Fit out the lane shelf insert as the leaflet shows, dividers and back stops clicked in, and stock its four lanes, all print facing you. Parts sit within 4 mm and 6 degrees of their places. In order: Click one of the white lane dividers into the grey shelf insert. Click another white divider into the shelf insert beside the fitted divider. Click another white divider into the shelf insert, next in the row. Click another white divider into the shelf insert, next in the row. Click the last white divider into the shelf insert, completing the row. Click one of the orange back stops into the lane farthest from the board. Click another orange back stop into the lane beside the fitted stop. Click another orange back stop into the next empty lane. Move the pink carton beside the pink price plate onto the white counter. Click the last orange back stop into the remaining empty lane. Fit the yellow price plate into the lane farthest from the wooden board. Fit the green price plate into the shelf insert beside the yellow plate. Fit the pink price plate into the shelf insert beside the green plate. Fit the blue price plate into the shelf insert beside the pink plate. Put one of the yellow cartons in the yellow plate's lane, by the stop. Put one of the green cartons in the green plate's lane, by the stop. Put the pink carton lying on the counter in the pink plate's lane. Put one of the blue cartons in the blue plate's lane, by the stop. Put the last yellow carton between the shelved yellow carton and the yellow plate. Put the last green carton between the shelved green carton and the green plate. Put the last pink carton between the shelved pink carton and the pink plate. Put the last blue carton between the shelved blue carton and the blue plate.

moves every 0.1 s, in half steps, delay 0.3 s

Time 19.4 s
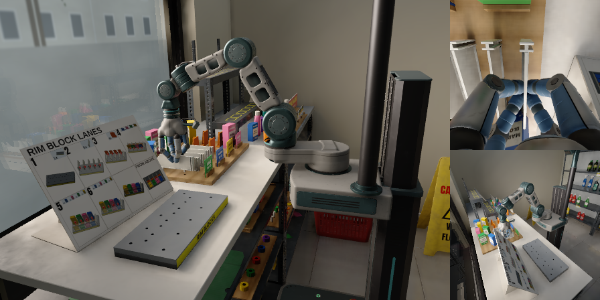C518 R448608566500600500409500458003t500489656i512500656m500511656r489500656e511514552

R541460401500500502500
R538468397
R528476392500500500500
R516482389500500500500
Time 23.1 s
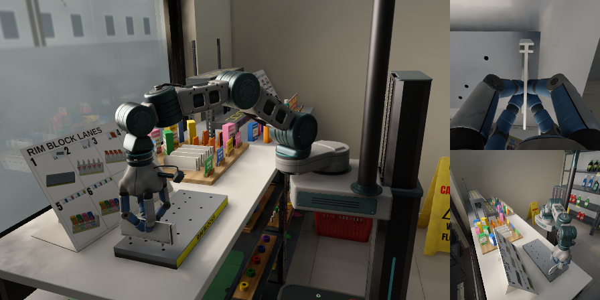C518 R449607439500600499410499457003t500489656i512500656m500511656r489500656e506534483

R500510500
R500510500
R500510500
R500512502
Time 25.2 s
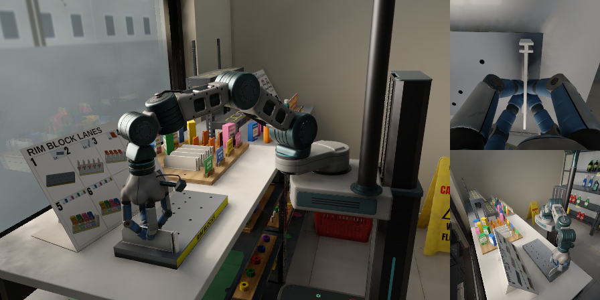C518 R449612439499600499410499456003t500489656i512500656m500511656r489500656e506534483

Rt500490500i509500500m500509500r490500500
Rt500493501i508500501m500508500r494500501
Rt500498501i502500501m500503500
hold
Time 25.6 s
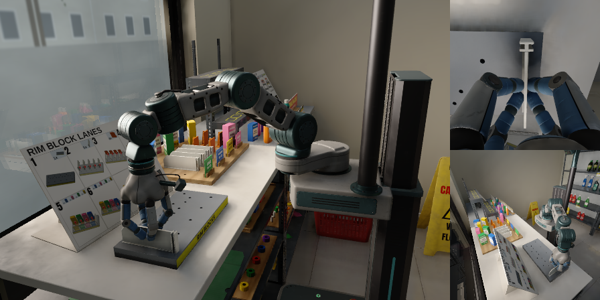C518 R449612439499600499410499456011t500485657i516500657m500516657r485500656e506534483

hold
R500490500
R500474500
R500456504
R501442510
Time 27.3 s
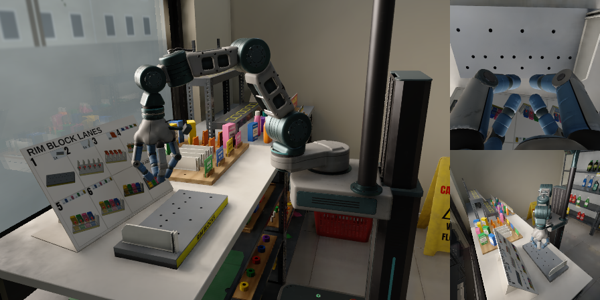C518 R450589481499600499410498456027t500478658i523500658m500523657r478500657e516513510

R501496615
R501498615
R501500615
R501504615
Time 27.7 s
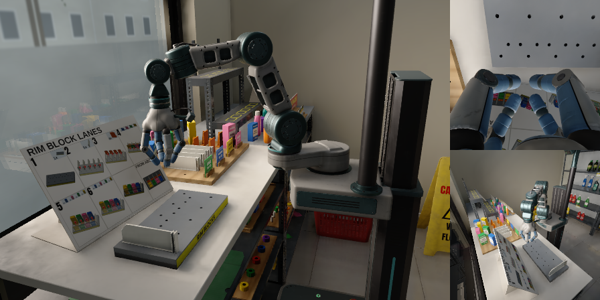C518 R450587505499600499410499457027t500478658i523500658m500523657r478500657e520510523

R501508615
R501510613
R501512613e492504539
R501514615502502498500
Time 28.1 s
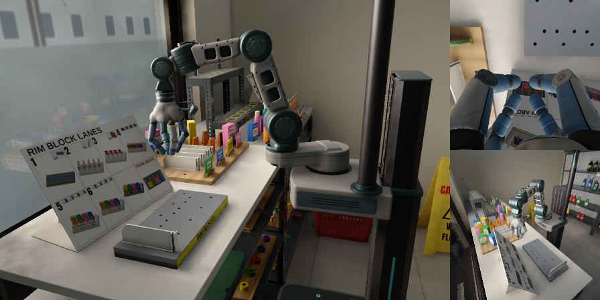C518 R450587530499600499410499457027t500478658i523500658m500523657r478500657e522508534

R502520611
R502526611
R503536601
R502548581
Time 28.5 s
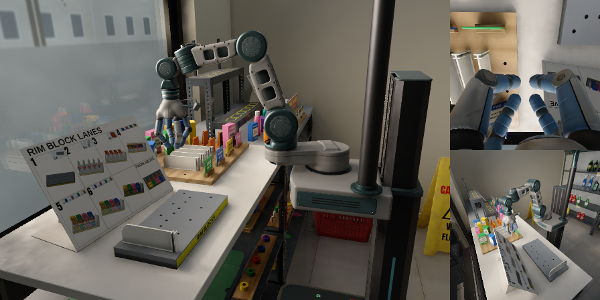C518 R451590554500600500410500457027t500478658i523500658m500523657r478500657e520509543

R501552554
R502546526
R501530508
hold
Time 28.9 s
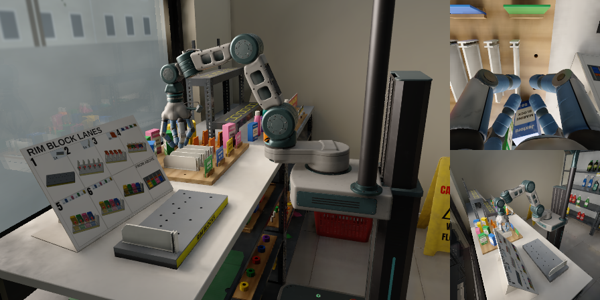C518 R451596573500600500410500457027t500478658i523500658m500523657r478500657e516512554

R500502500
hold
hold
hold
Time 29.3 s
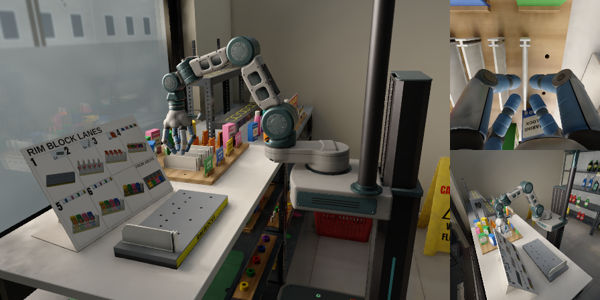C518 R451604579500600500410500457027t500478658i523500658m500523657r478500657e514513556

R500510500
R500522500
R500534500
R500538500
R500534500
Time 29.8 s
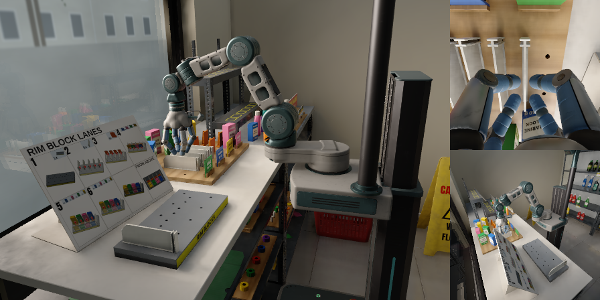C518 R451606579500600500410500457027t500478658i523500658m500523657r478500657e514513556

R500526500
R500514500
hold
hold
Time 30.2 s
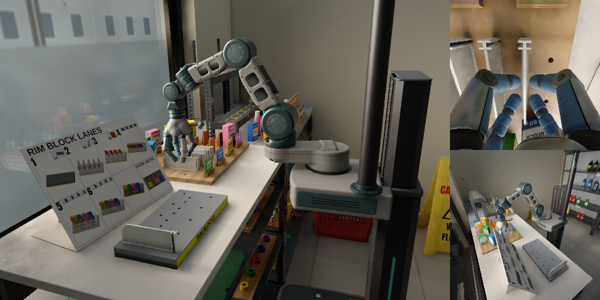C518 R451613579500600500410500457027t500478658i523500658m500523657r478500657e512515557

Rt500506500i495500500m500496500r505500500
hold
Rt500506500i495500500m500496501r505500500
Rt500506500i495500500m500496501r505500500
Rt500506500i495500500m500495500r505500500
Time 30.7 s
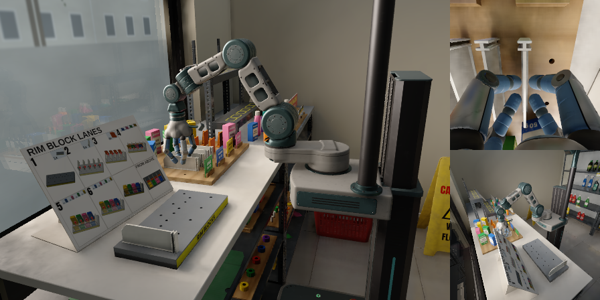C518 R451614579500600500410500457024t500479658i522500658m500522657r478500657e511515557

Rt500506500i495500500m500494500r505500500
Rt500500499i500500499m500494499r505500500
Rt500503499i497500499m500498499r501500500
Rt500514492i481500489m500483490r516500490
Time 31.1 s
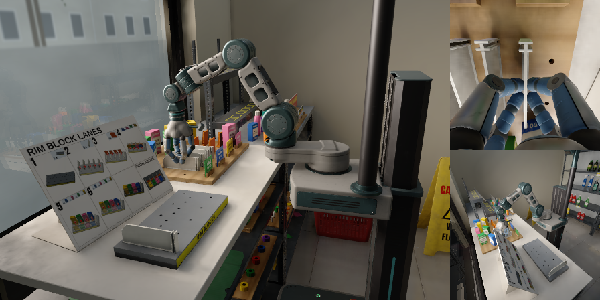C518 R451614579500600500409500457011t500487658i515500658m500516658r485500658e511515557

Rt500524485i466500478m500469478r530500478
Rt500530479i459500467m500460468r539500468
R500500500r537500469
R500492500t500528480i461500468m500463470
R500476500
R501456494
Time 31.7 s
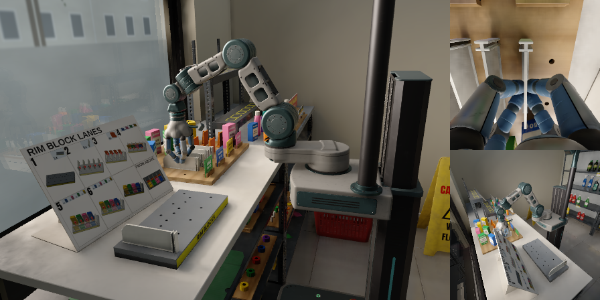C518 R451614579500600500410500457004t500490657i512500657m500512656r489500656e511515557

R504438482
R510432461
R514436435
R518448413
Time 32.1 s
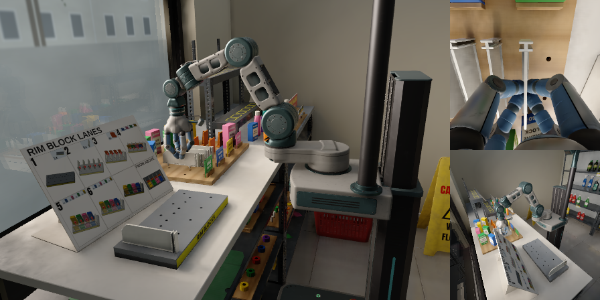C518 R451608578500600500409500458004t500490657i512500657m500512656r489500656e513514556

R521462402
R522472396
R520478393
R516482393
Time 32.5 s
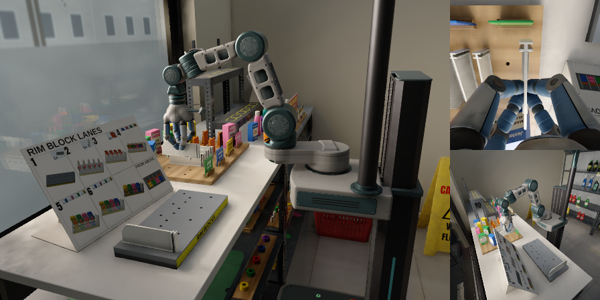C518 R455595563500600501409500458004t500490657i512500657m500512656r489500656e521509548

R512484393
R508488392
R502494392
R498498389
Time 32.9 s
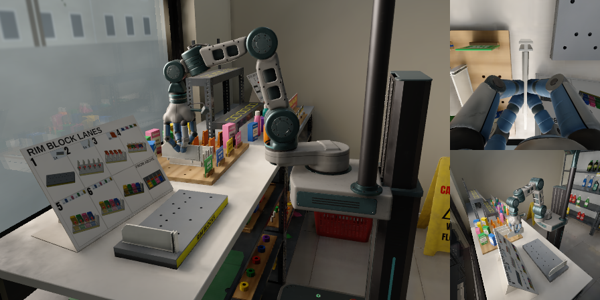C518 R458591543500600501409500458004t500490657i512500657m500512656r489500656e528507538

R494502391
R494504391
R492504391
R494504391
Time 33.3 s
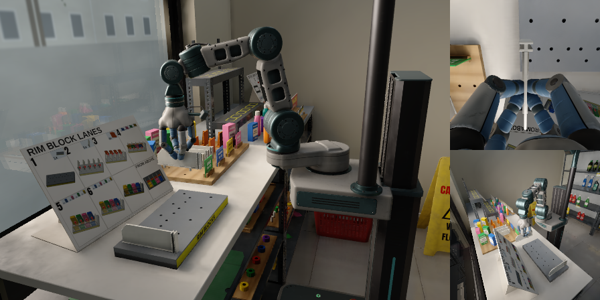C518 R459590517500600501409501458004t500490657i512500657m500512656r489500656e528507528

R494506391
R494508391
R494510391
R494516393
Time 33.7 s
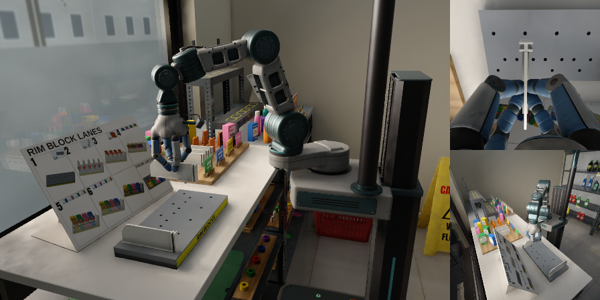C518 R458591494501600501409501458004t500490657i512500657m500512656r489500656e524509518

R494526397t500527481i461499468m501463470r536499470
R494538409i461499468m501463470r536499470
R496548431i461499468m501463470r536499470
R498550458i461499468m501463470r536499470
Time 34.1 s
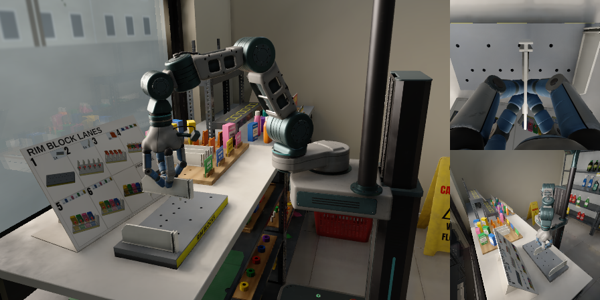C518 R456594471501600501409501458004t500490657i512500657m500512656r489500656e519513505

R498544482i461499468m501463471r536499470
R499530494i461499468m501463471r536498470
R500512500i461498468m501463471r536498470
Ri461498468m501463471r536498470
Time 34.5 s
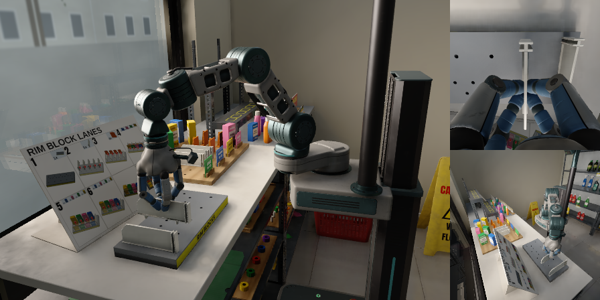C518 R456604457501600501409501458004t500490657i512500657m500512656r489500656e514520495

Ri461498468m501463471r536498470
Ri461498468m501463471r537498470
Ri461498468m501463471r537498470
R500502502498500500500i461498468m501463471r536498470
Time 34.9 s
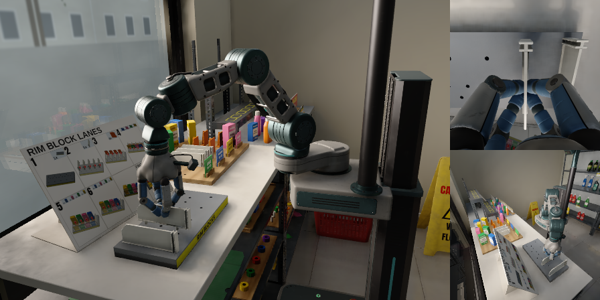C518 R456606457500600500410500457004t500490657i512500657m500512656r489500656e513521495

R502504502i461498468m501463471r536498470
R502506502498500498500i461498468m501463471r537498470
R500508500i461498468m501463471r537498470
R500510500i461498468m501463471r537498470
R500510500i461498468m501463471r537498470
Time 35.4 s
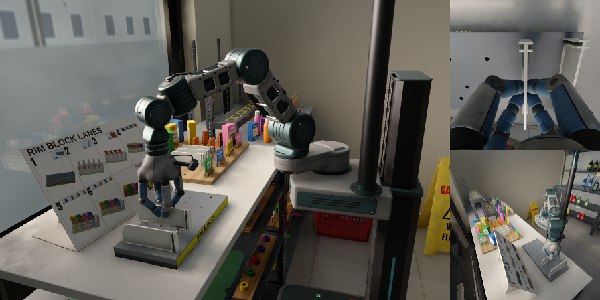C518 R456607457500600499410500457003t500490657i512500657m500512656r489500656e513520495

R500510500i461498468m501463471r537498470
R500512502i461498468m501463471r537498470
R500512502i461498468m501463471r537498470
R500510500i461498468m501463471r537498470
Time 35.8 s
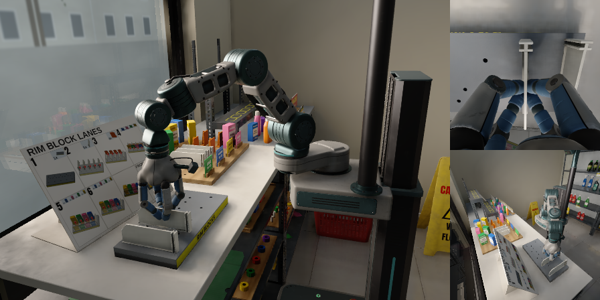C518 R456609457501600499410501457003t500490657i512500657m500512656r489500656e512521495

R500510500i461498468m501463471r537498470
R500510500i461498468m501463471r537498470
R502510500i461498468m501463471r536498470
R500512502i461498468m501463471r536498470
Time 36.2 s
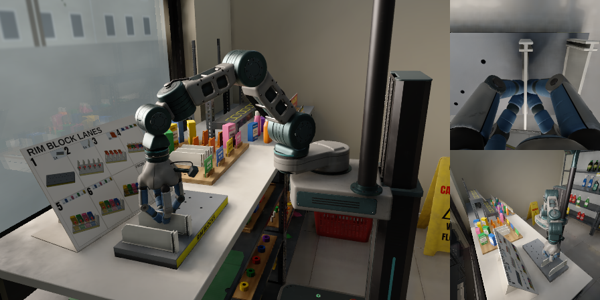C518 R456612457501600499410501457003t500490657i512500657m500512656r489500656e512522495

R500512502i461498468m501464471r536498470
Ri461498468m501464471r536498470
Ri461498468m501464471r536498470
Ri461498468m501464471r536498470
Ri461498468m501464471r536497470
R500508502i461497468m501464471r536497470
R500500502i461497468m501464471r536497470
R500496502i461497468m501464471r536497470
Ri461497468m501464471r536497470
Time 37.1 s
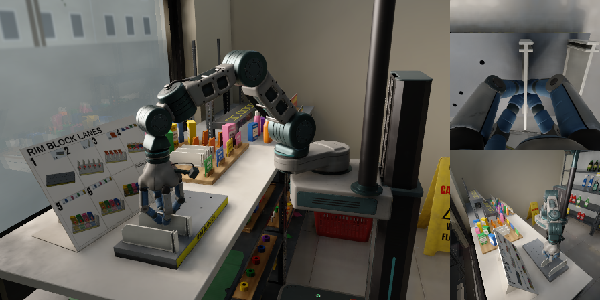C518 R456612457501600499410500457003t500490657i512500657m500512656r490500656e512522495

Ri461497468m501464471r536497470
Ri461497468m501464471r536497470
Ri461497468m501464471r536497470
Ri461497467m501464471r536497470
Ri461497467m501464471r536497470
R500498500i461497467m501464471r536497470
Ri461497467m501464471r536497470
Ri461497467m501464471r536497470
Ri461497468m501464472r536497470
Ri461497468m501464472r536497470
Ri461497468m501464472r536497470
Ri461497468m501464472r536497470
Ri461497467m501464472r536497470
Rt501526483i462498470m501466474r535497472
R500500500t500513493i480498488m501482490r518498489
Rt500499500i501500500m500501500r499500500
Rt500498500i502500500m500502500r498500500
Rt500496500i504500500m500504500r496500500
Rt500490500i509500500m500509500r491500500
Rt500489500i510500500m500511500r489500500
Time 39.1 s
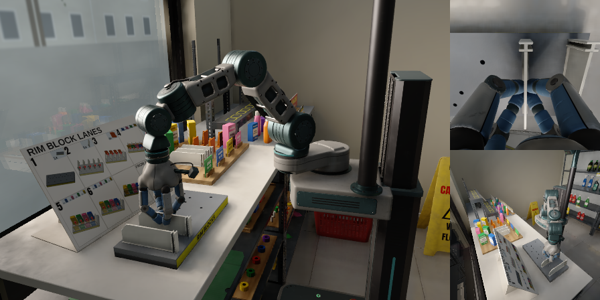C518 R456612457501600499410501457005t500489657i513500657m500513657r489500656e512522495

Ri506500500m500507501
Rt500498500i502500500m500501501r497500501
Ri499500500
hold
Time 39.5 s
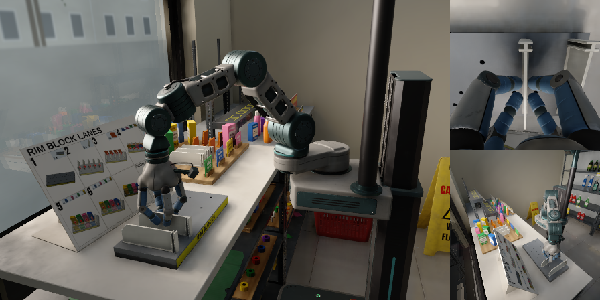C518 R456612457501600499410501457023t500479657i521500657m500521657r480500657e512522495

R500488502r501500500
R500472502
R499454506
R501442510
R499438528
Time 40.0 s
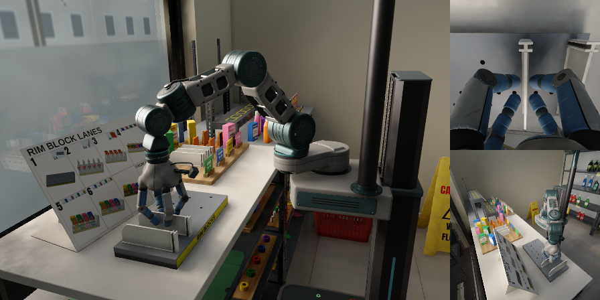C518 R456611457501600499410501457027t500477657i523500657m500523658r477500657e512522495

R499442556
R500454584
R501464599
R500474606
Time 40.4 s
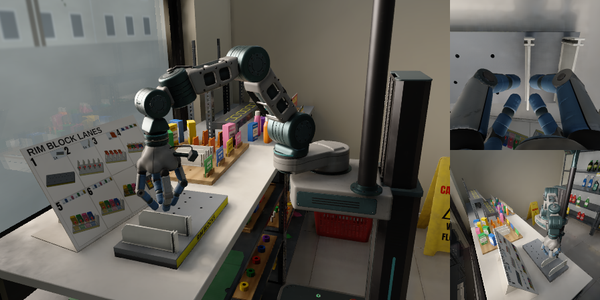C518 R456600460501600499410500457026t500477657i522500657m500522658r477500657e515518498

R500480608
R500484610
R500486608
R500488608502500500500
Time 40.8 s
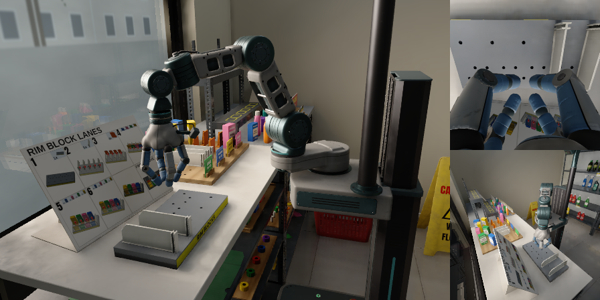C518 R456592480501600499410500457026t500477657i522500657m500522658r477500657e519512510

R500488610
R500490610
R500492610
R500496610
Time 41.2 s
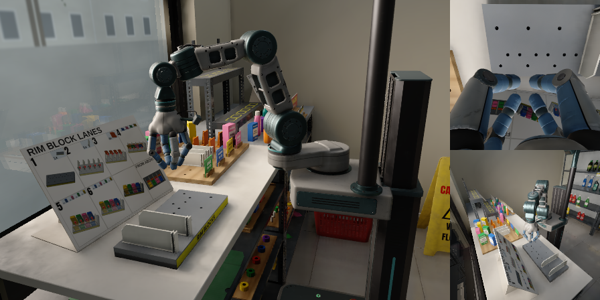C518 R456589503501600499410500457026t500477657i522500657m500522658r477500657e523509522

R500498610
R500502610
R500504610
R502506611
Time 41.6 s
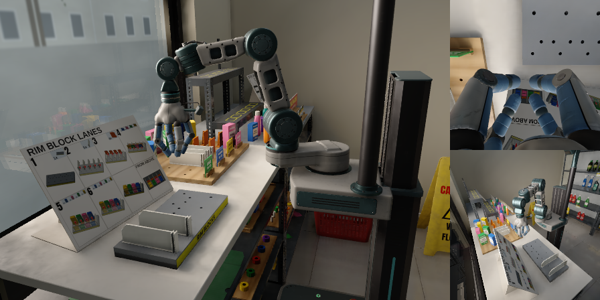C518 R455587526500600499410500457026t500477657i522500657m500522658r477500657e526507533

R502510611
R500512608502500502500
R498516608
R500520606
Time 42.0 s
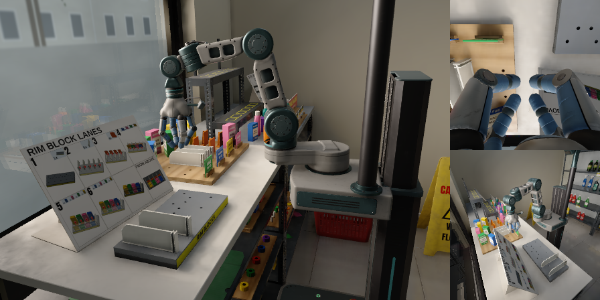C518 R455588550501600499410500457026t500477657i522500657m500522658r477500657e525508543

R500528606
R501538593
R501548572
R500548546
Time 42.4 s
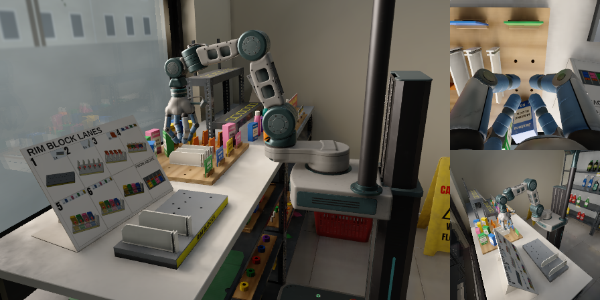C518 R455591573500600500410500457026t500477657i522500657m500522658r477500657e522509554

R500542522
R500528504
R500512498
hold
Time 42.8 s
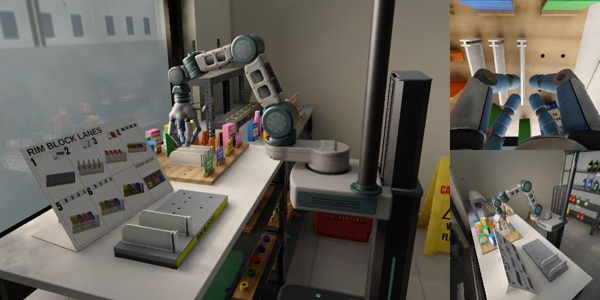C518 R455601589500600500410500457026t500477657i522500657m500522658r477500657e518512563

hold
hold
hold
hold
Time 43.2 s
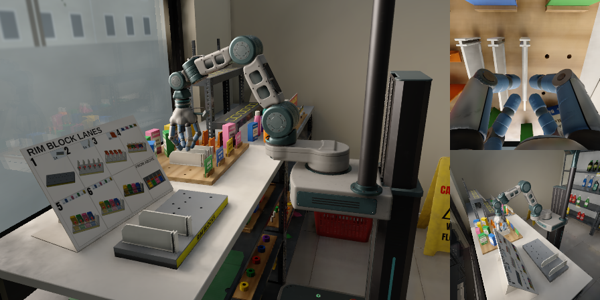C518 R455604590500600500410500457026t500477657i522500657m500522658r477500657e517513563

R502500498
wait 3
R500510502500502500500
R500522502
R500534500
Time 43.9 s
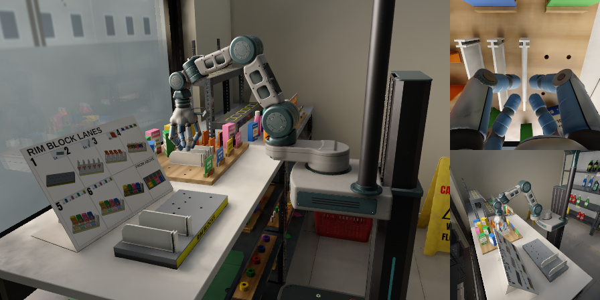C518 R456604590500600500410500457026t500477657i522500657m500522658r477500657e517512563

R498538500
R498534500
R500526500
R502514500
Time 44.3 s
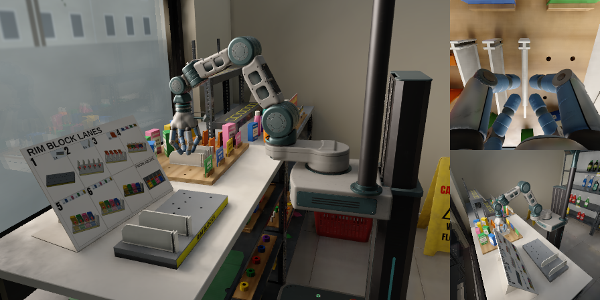C518 R455610590500600500409500458026t500477657i522500657m500522658r477500657e516513564

hold
R500500500
hold
hold
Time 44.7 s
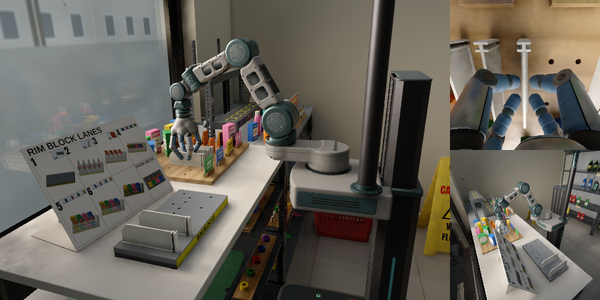C518 R455614590500600500409500458026t500477657i522500657m500522658r477500657e514515565

Rt500505500i496500500m500494500r505500500
hold
Rt500505500i496500500m500494499r505500500
Rt500505500i495500500m500494499r505500500
Rt500505500m500495500r505500500
Rt500505500i495500500m500495500r505500500
Rt500500499i495500500m500501500r501500500
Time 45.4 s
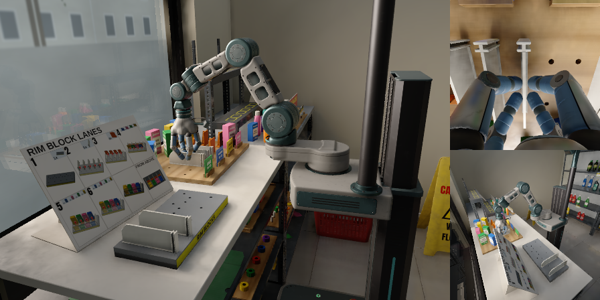C518 R455614590500600500409500458016t500482657i519500657m500517658r482500657e514515565

Rt500499499i498500500
Rt500512493i485500491m500482490r517500490
Rt500523487i471500479m500467478r532500478
Rt500529481i462500468m500459467r540500467
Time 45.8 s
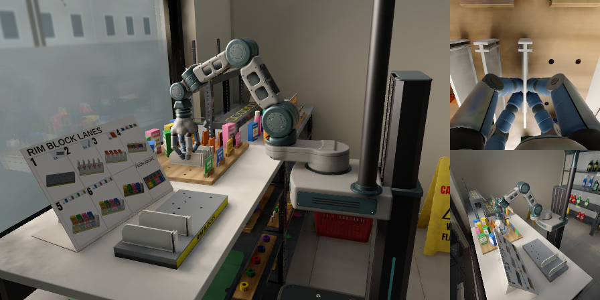C518 R455614590500600500409500458011t500485658i514500658m500515658r485500658e514515565

Rt500526483i463500470m500461469r539500469
hold
R500498500
R500484500
R500466498e509492487
R501450486
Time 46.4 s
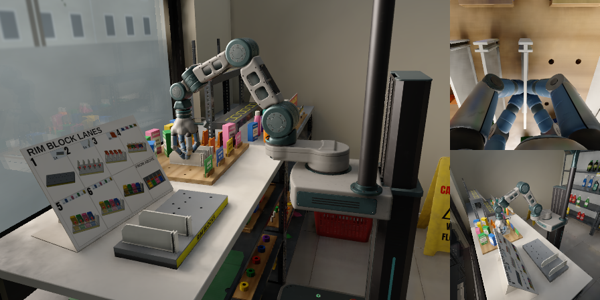C518 R455614590500600500409500458004t500489656i511500656m500511656r488500656e514515565

R503442466
R504442438
R506448414
R508458396
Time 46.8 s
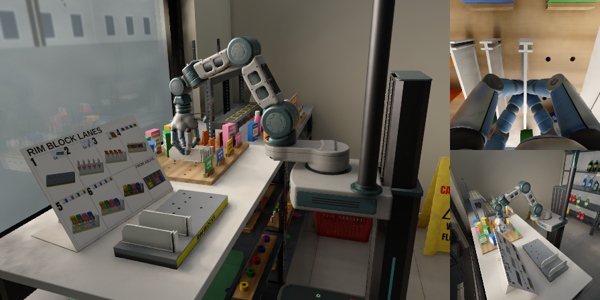C518 R455610589500600500409500458004t500489656i511500656m500511656r488500656e516513562

R508466392
R506472392
R506476392
R506480390
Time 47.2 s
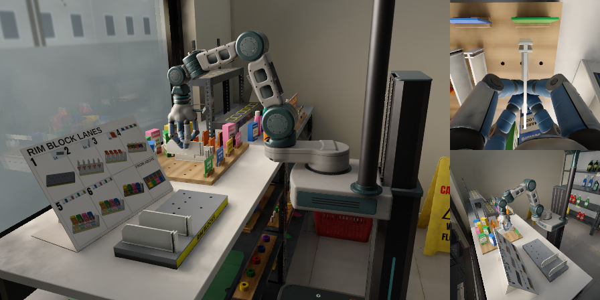C518 R457597572499600500409500458004t500489656i511500656m500511656r488500656e523509552

R508484390
R506488390
R506492390
R504496388
